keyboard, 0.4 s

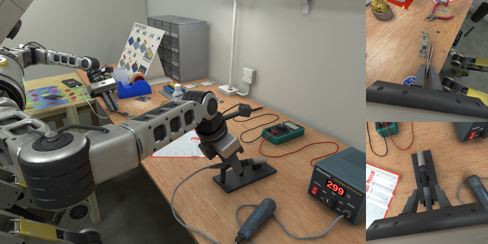R 115 403 547, 41 88 23, 49 0 -87, 40. L -293 444 999, 47 77 -43, -67 0 -74, 12. Base. Camera 460, -1 46 89, 100 2 0

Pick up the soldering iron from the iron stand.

L> a2 r2
